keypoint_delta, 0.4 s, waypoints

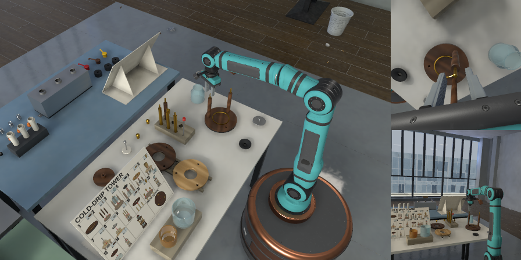R 100 1122 1259, 0 100 1, -59 0 81, 36. Base. Camera 1340, 2 75 66, 100 -2 0

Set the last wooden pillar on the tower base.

R437468491523499535479499465 B500500500
